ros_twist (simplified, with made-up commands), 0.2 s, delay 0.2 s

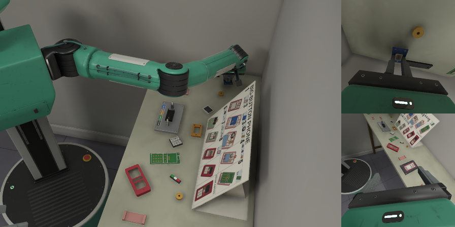R 593 -57 297, -12 79 -61, 83 42 37, 110. L 196 898 51, -35 18 -92, -47 -88 1, 18. Base. Camera 1100 133 1126, -58 30 -76, 46 89 0

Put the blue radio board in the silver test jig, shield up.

right_twist: {linear: {x: 0.000, y: 0.000, z: 0.000}, angular: {x: 0.00, y: 0.00, z: 0.00}}
right_gripper: {position: 0.110}
left_twist: {linear: {x: 0.006, y: -0.065, z: 0.057}, angular: {x: 0.00, y: 0.00, z: 0.67}}
left_gripper: {position: 0.008}
cmd_vel: {linear: {x: 0.000, y: 0.000}, angular: {z: 0.00}}
